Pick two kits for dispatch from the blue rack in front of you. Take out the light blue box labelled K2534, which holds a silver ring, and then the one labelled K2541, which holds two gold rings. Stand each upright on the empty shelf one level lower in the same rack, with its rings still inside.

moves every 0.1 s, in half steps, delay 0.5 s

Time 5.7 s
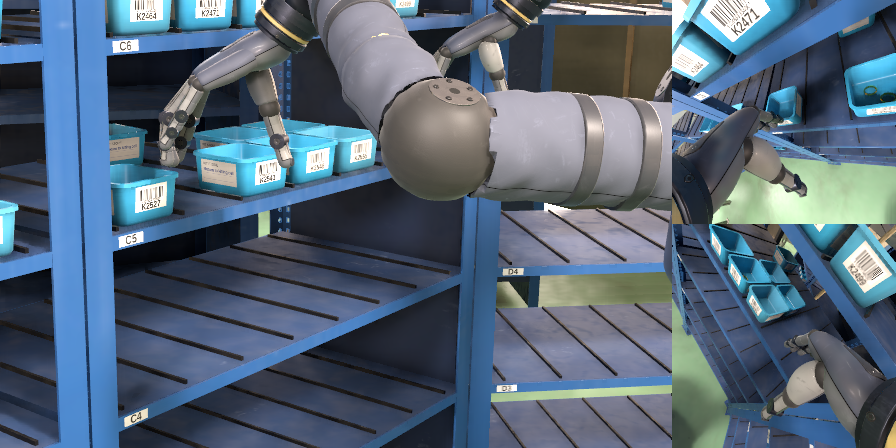C514 R545551638500600500401500514096t515488623i521606624m504606625r487607622l472604602e647488652 L472551539500600500599500487096t515512623i521394624m504394625r487393622l472396602e520535464

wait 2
Li501500500r500511501l500502501
Li502500500m501500500r500542494l502524507
Lm502500500r502564467l506554496
Li502500500r503552448l507562468
Lr502525453l504539454
Ll502513465
Ll501500485
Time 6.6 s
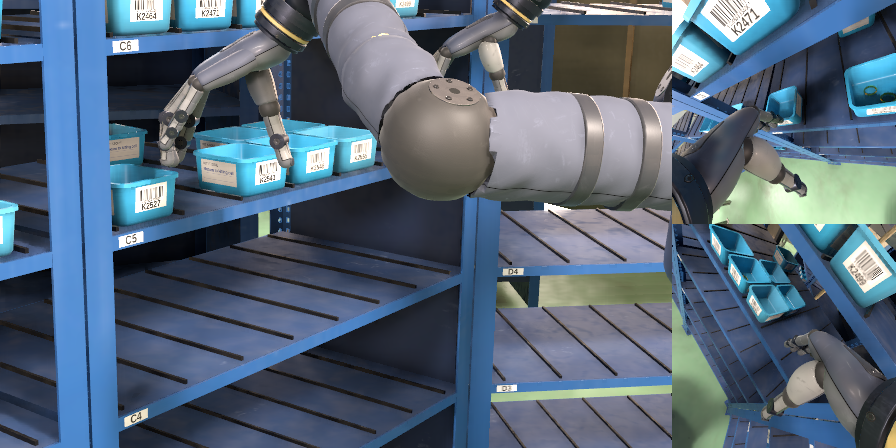C514 R545551638500600500401500514096t515488623i521606624m504606625r487607622l472604602e647488652 L472551539500600500599500487096t515512623i522394624m504394625r488400622l472397603e520535464

Lt500499500i500501500m500501500r500500497l501500494
L498502508501502504500t500491501i500512501m500509500
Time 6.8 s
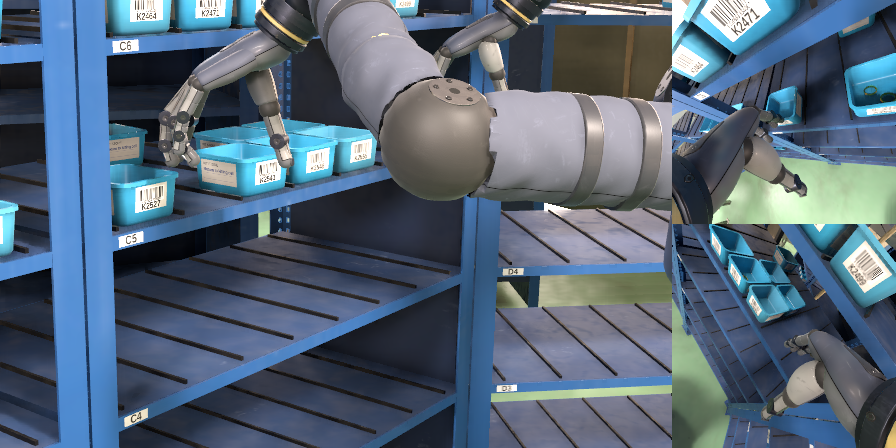C514 R545551638500600500401500514096t515488623i521606624m504606625r487607622l472604602e647488652 L472551539500600500599500487096t515512623i523394624m505394625r488449604l476436606e520535464

L496504518502504509500t500489501i500515501m500512500
L491510533502508517500t500485501i500513500m500512500
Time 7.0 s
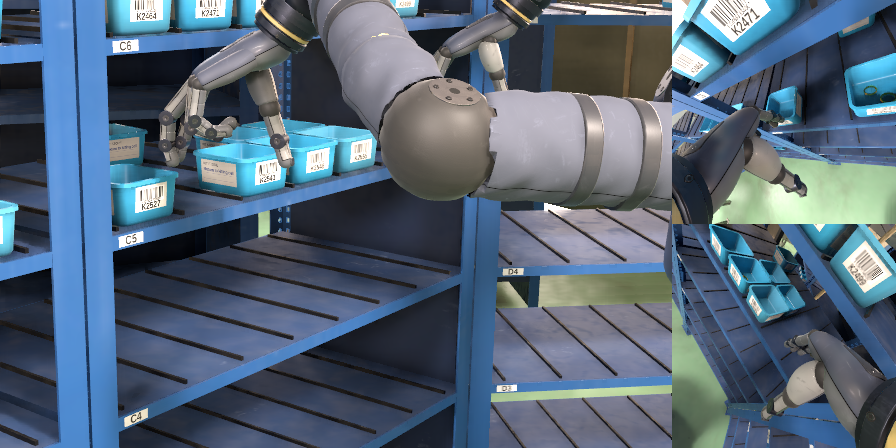C514 R545551638500600500401500514096t515488623i521606624m504606625r487607622l472604602e647488652 L472551539500600500599500487096t515512623i524395624m506394625r490460571l478462570e520535464

L483512550503512525500t500487500i500512500m500512500
L477514558506512528500t500487500i500512500m500512500
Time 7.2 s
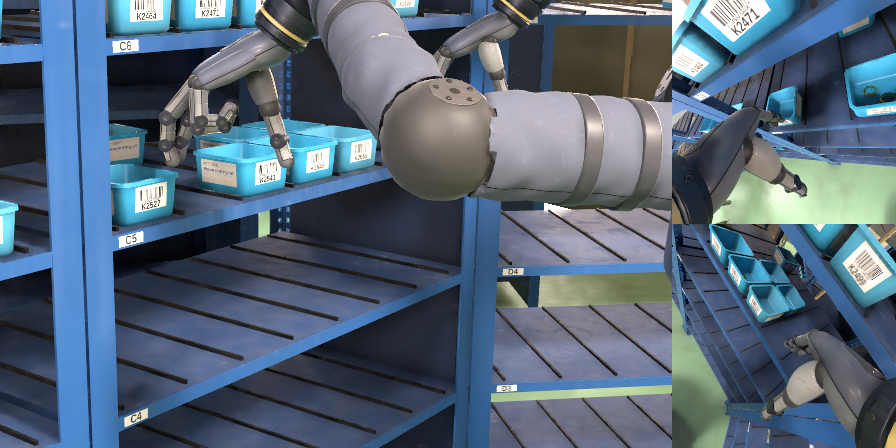C514 R545551638500600500401500514096t515488623i521606624m504606625r487607622l472604602e647488652 L472551539500600500599500487096t515512623i524395624m506394625r490460568l479462563e520535464

L473514560508514528500t500486500i500513500m500512500
L466512560508516530500t500487500i500512500m500512500
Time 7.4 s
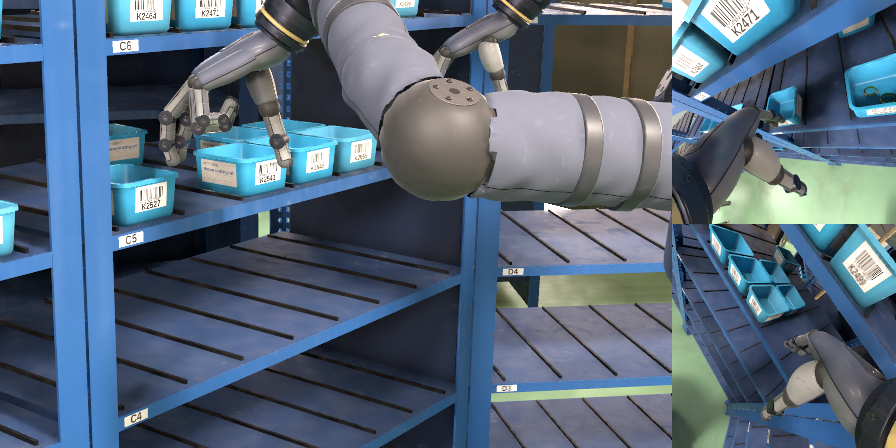C514 R545551638500600500401500514096t515488623i521606624m504606625r487607622l472604602e647488652 L472552540498600500599502486092t515507624i524402625m506399625r490460566l479461561e520535465

L458512562509514533500t500489500i500512500m500512500
L453508566511514533500t500491500i500511500m500512500e496524526
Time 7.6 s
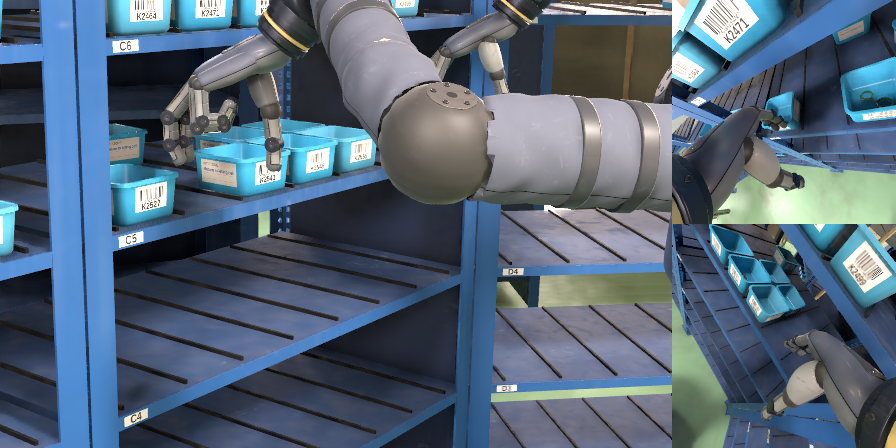C514 R545551638500600500401500514096t515488623i521606624m504606625r487607622l472604602e647488652 L470553544491600502598510482075t515499624i524410625m506406625r490460566l479461560e519537467

L448506569512516531500t500491500i500505500m500511500e495520532
Re500504500 L444502572512516531500t500498500i500504500m500505500e495522540
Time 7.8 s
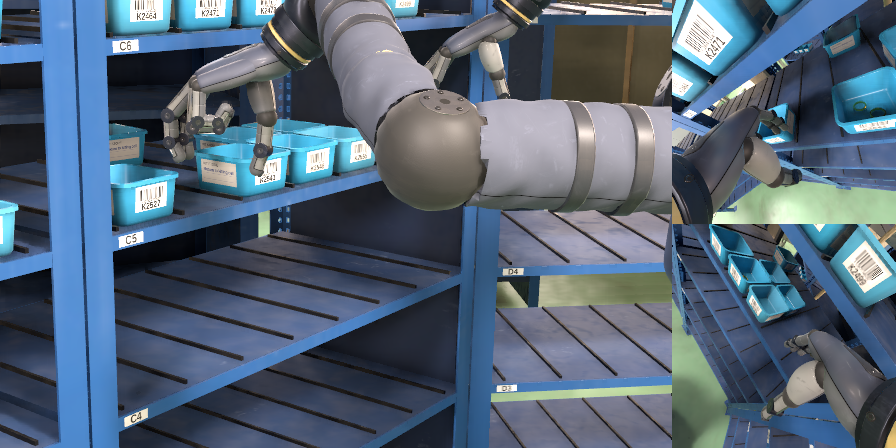C514 R545551638500600500401500514096t515488623i521606624m504606625r487607622l472604602e647488652 L467554551481598505595520478060t515491624i524418625m506414625r490460566l479461560e519539469

L441500575514516530500t500497500m500504500e498528547
L444496580514516528500t500497499i500503499m500502499l500500499e500522557
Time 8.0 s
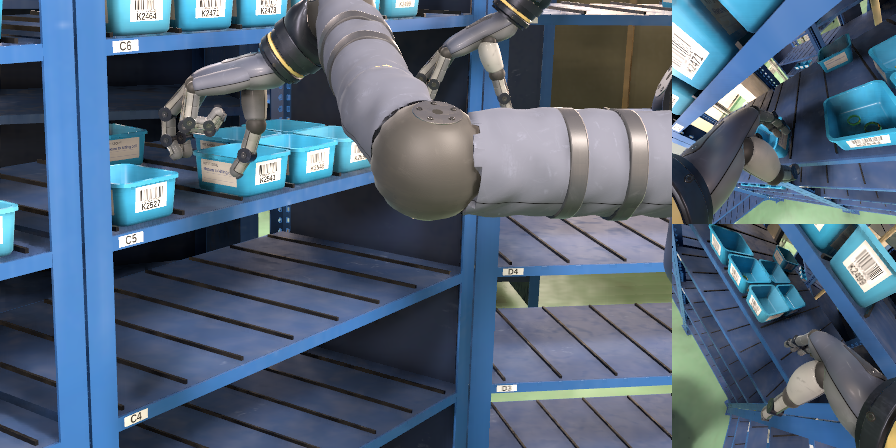C514 R545551638500600500401500514096t515488623i521606624m504606625r487607622l472604602e647488651 L463555558470595509591531473044t515483624i524426625m506421625r490460566l479461560e518542472

L449498583511514523500t501484496i499508498m500508497r500499498l500500498e502516568
L456494589510514521500t500496499i500502499m500502499r500499500l500500499
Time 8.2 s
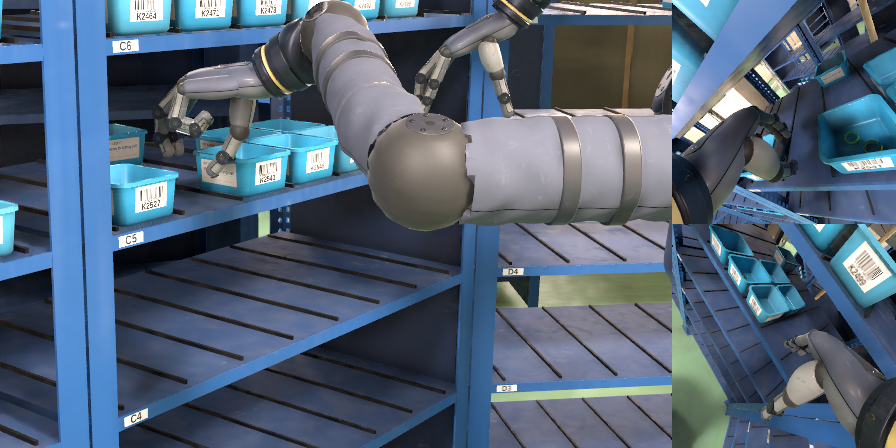C514 R545551638500600500401500514096t515488623i521606624m504606625r487607622l472604602e647489651 L457556565459590515585543470032t515478624i524433625m506429625r490460566l479461560e518544475

L460492592510514519500t501488497i499505499m500506498r500499498l500499498
L464488588509512514500t499507502i500495501m501496502r500500501l500500501e515488591
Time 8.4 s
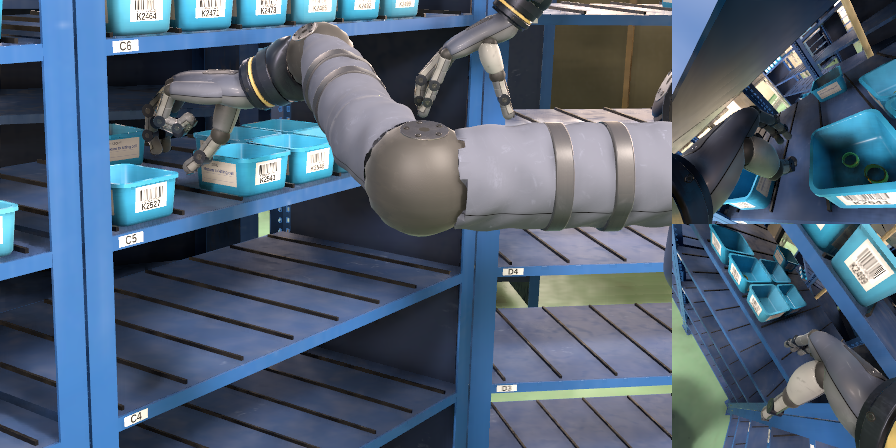C514 R545551638500600500401500514096t515488623i521606624m504606625r487607622l472604602e647488651 L450556574451585521578553467026t515475624i524434625m506433625r490460566l479461560e517546481

L470486583506510510500e520462596
L478482565505506507500e521456584
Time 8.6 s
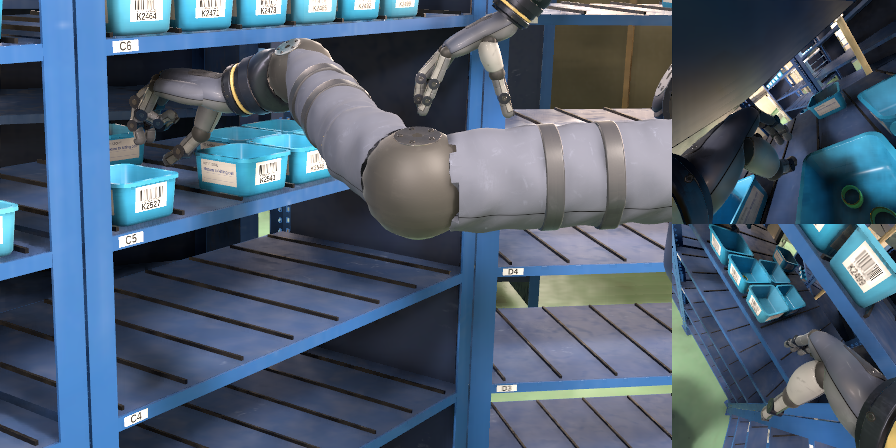C514 R545551638500600500401500514096t515488623i521606624m504606625r487607622l472604602e646488652 L444556583445579528570562465023t515473624i524436625m506434625r490460566l479461560e517548489

L485484542503504505500
L489488520
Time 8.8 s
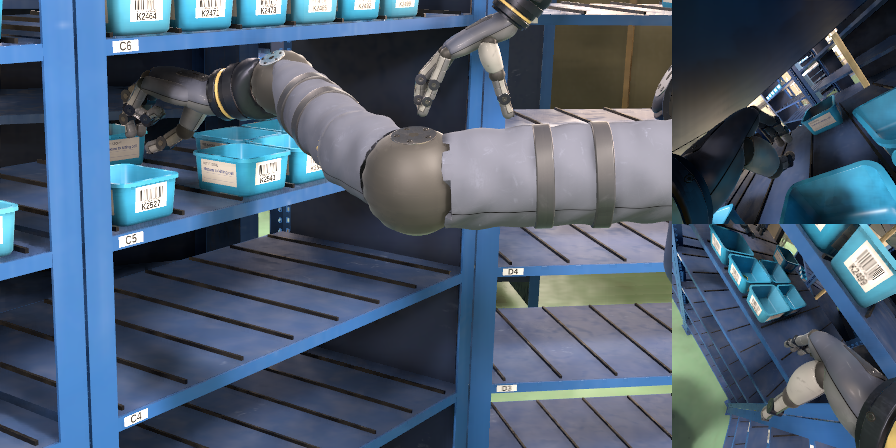C514 R545551638500600500401500514096t515488623i521606624m504606625r487607622l472604602e647488651 L440555593441574534564567463012t516466622i523439624m506438624r490460565l478461559e518549498

hold
L498498498
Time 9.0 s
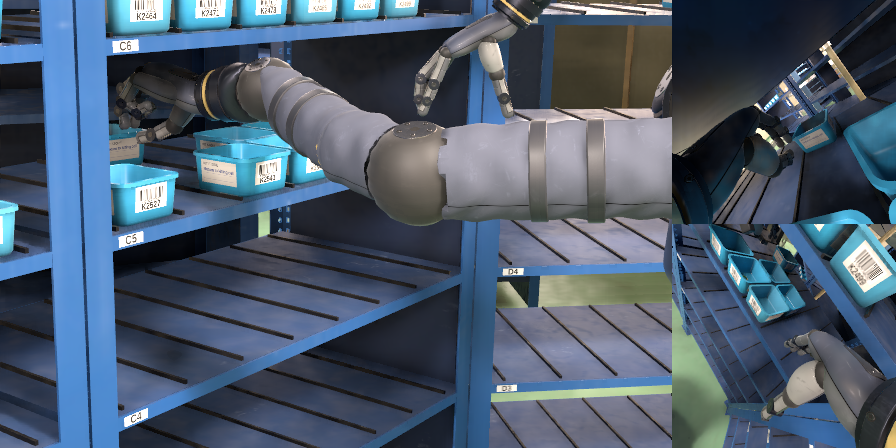C514 R545551638500600500401500514096t515488623i521606624m504606625r487607622l472604602e647488652 L436554603440570538559571462013t515466623i523438624m506437624r490460565l478461559e521545509

hold
hold
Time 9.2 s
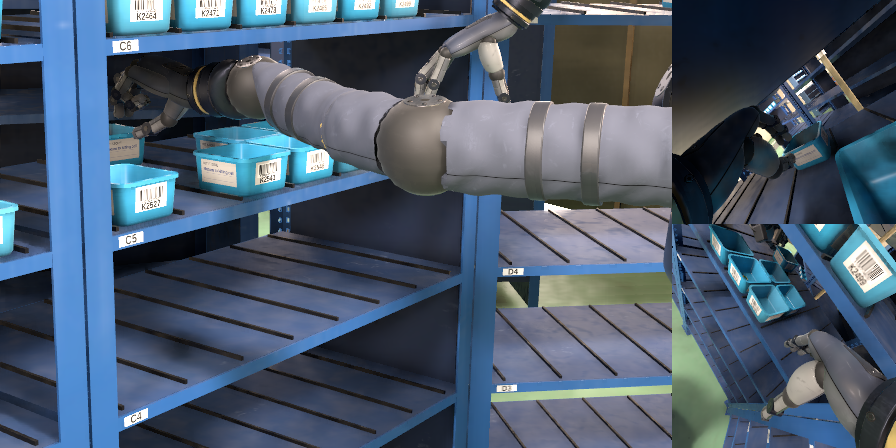C514 R545552638500600500401500514096t515488623i521606624m504606625r487607622l472604602e647489651 L434552610439569540557573462021t515471624i523435625m507435625r490460566l478461560e523541516

L498508502500502498500
L493520505498502498500
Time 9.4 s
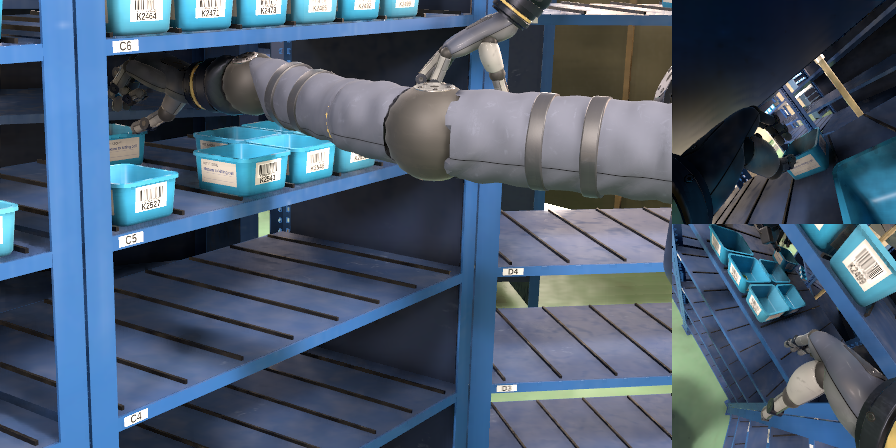C514 R545551638500600500401500514096t515488623i521606624m504606625r487607622l472604602e647489651 L433551611439568541556573462022t515472624i523435625m507434625r490460566l478461560e524541518

L492530507497502495500
L495534505497502495500
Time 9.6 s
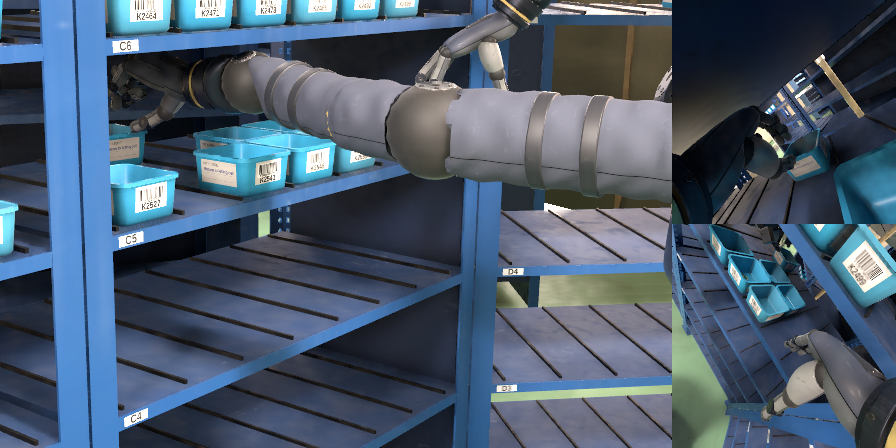C514 R545551638500600500401500514096t515488623i521606624m504606625r487607622l472604602e647489651 L433551611439568541556573462022t515472624i523435625m507434625r490460566l478461560e524541518

L495532503497502497500
L498528502498500498500
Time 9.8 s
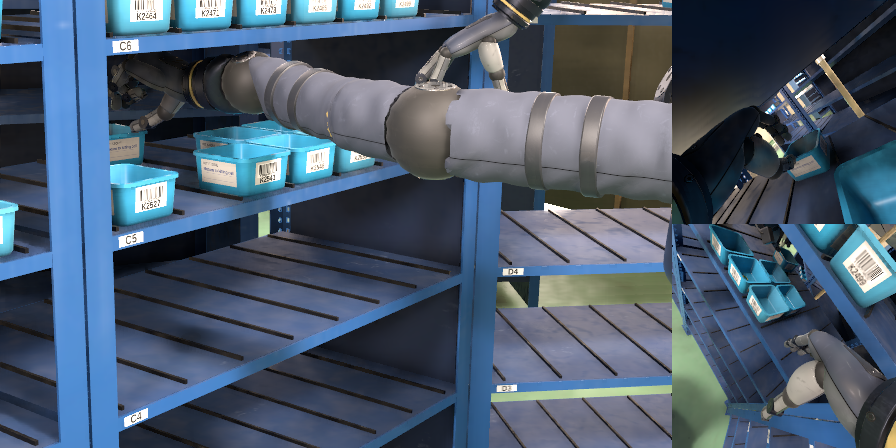C514 R545551638500600500401500514096t515488623i521606624m504606625r487607622l472604602e647489651 L433551611439568541556573462022t515472624i523435625m507434625r490460566l478461560e524541518

L498518500498500498500
L500508500
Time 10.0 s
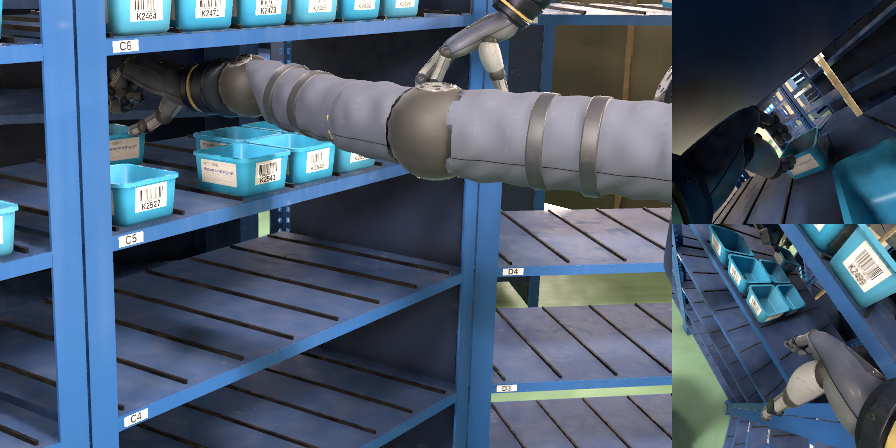C514 R545551638500600500401500514096t515488623i521606624m504606625r487607622l472604602e647489651 L432554612441569541557572461022t515472624i523435625m507434625r490460566l478461560e525542521

hold
hold
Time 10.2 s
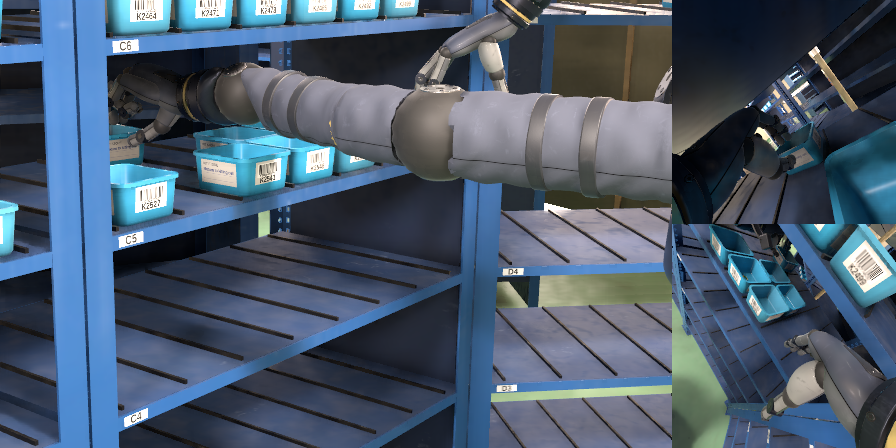C514 R545551638500600500401500514096t515488623i521606624m504606625r487607622l472604602e647489651 L432558612442571541558571459022t515472624i523435625m507434625r490460566l478461560e526543522

Lt500499500m500501500
Lt500495500i500504500m500505500
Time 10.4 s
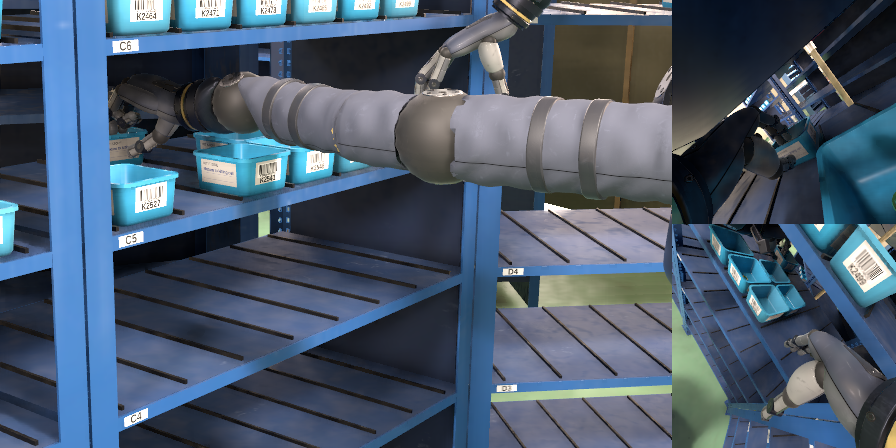C514 R545551638500600500401500514096t515488623i521606624m504606625r487607622l472604602e647489651 L431561612443572540559570459022t515472624i523435625m507434625r490460566l478461560e527544523

hold
Lt500495500m500505500
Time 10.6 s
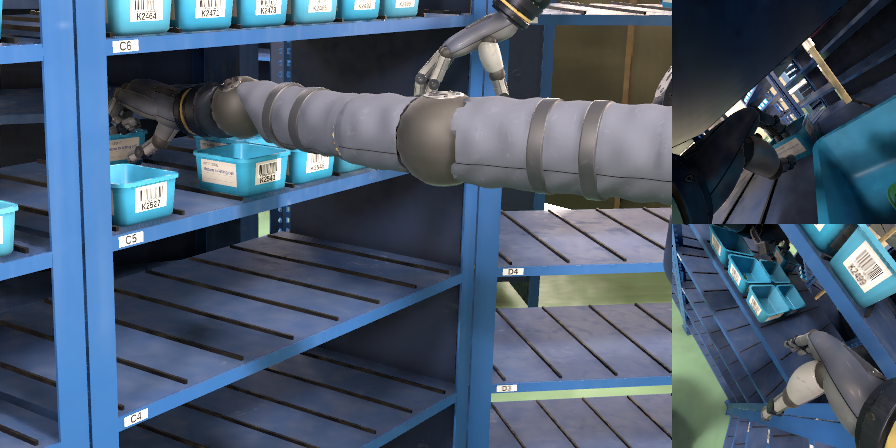C514 R545551638500600500401500514096t515488623i521606624m504606625r487607622l472604602e647489651 L431561613443572540559569458022t515472624i523435625m507434625r490460566l478461560e527544524

Lt500496500i500504500m500506500
Lt500496500m500506500
Lt500496500i500504500m500506499
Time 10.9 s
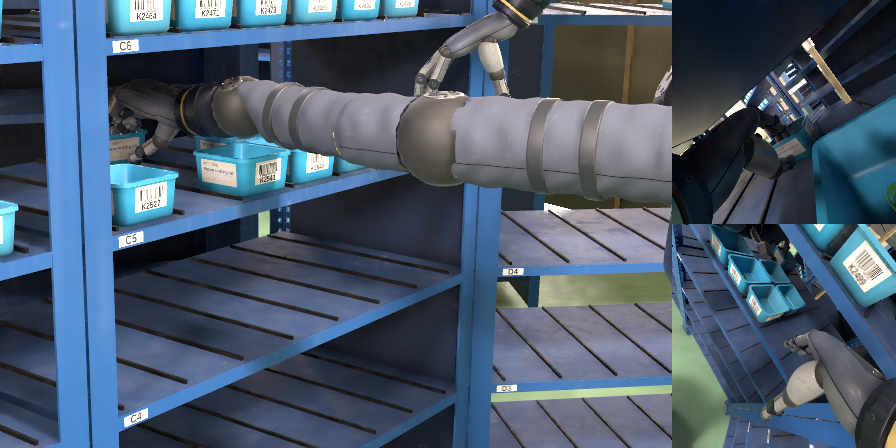C514 R545551638500600500401500514096t515488623i521606624m504606625r487607622l472604602e647489651 L431561612443572540559569458020t515471624i523435625m507436625r490460566l478461560e527544524

Lt500496500i500504500
Lt500501500i500504500m499501499
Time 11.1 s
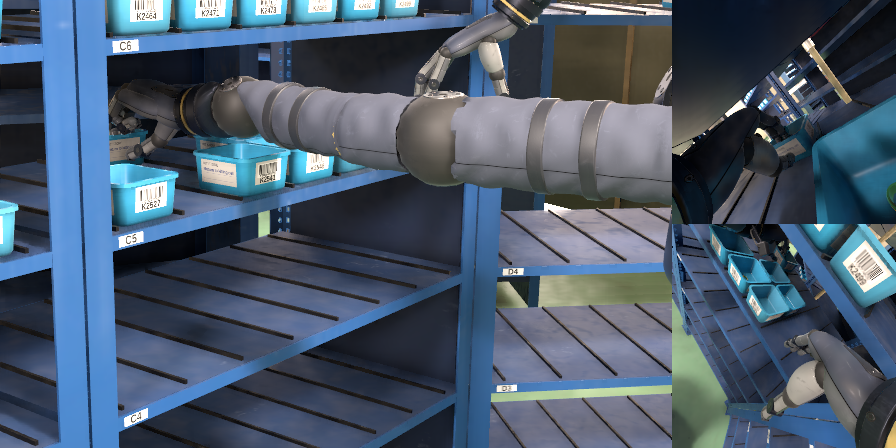C514 R545551638500600500401500514096t515488623i521606624m504606625r487607622l472604602e647489651 L431561613443572540559569458013t515467624i523438625m507439625r490460566l478461560e527544524

Li500504500
Lt501495498i500501499m499503499
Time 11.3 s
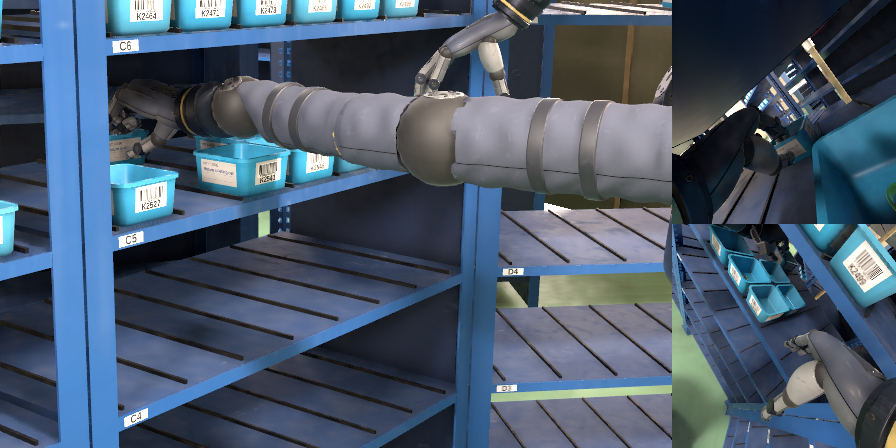C514 R545551638500600500401500514096t515488623i521606624m504606625r487607622l472604602e647489651 L431561612443572540559569458008t515465624i523441625m507443626r490460566l478461560e527544524

Lt501487496i499502499m500506498r500500498l501499498
Lt502482494i499504498m500508497r500500497
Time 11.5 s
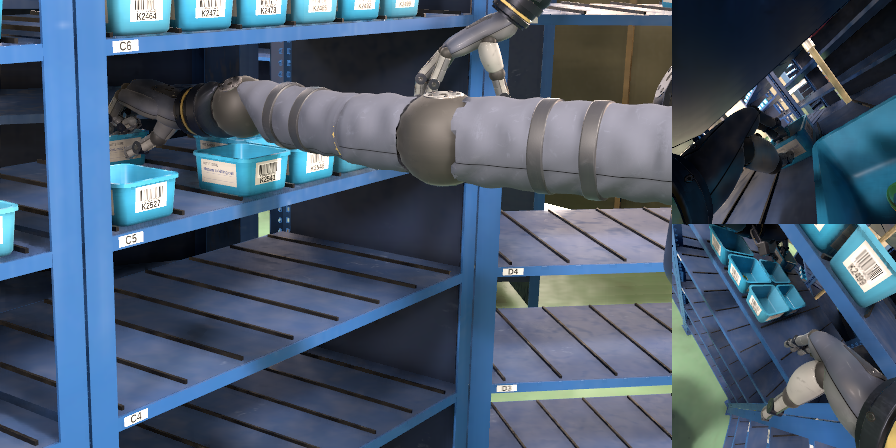C514 R545551638500600500401500514096t515488623i521606624m504606625r487607622l472604602e647489651 L431561612443572540559569458006t515464625i523442625m507444626r490460566l478461560e527544524

Li499505498l501499497
Lt501488496i499507497r500500497l501500497
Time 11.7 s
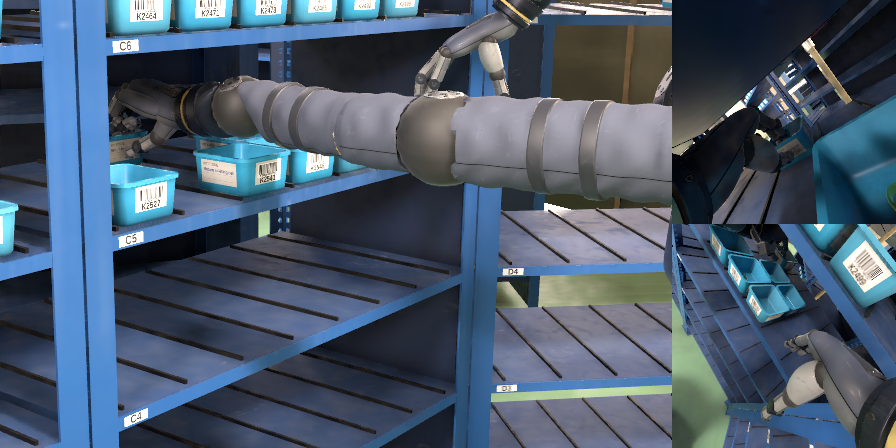C514 R545551638500600500401500514096t515488623i521606624m504606625r487607622l472604602e647489651 L431561612443572540559569458006t515465625i523444625m506444625r490460566l478461560e527544524

Lr500500497
Lm499507497l500500498
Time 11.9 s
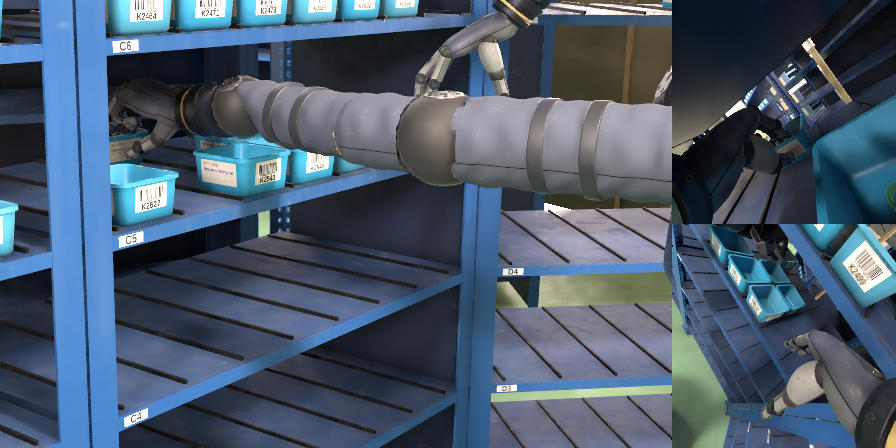C514 R545551638500600500401500514096t515488623i521606624m504606625r487607622l472604602e647489651 L431561612443572540559569458002t515463624i523445625m506446625r490460566l478461559e527544524

Li499505498r500500497l500500498
L500494500
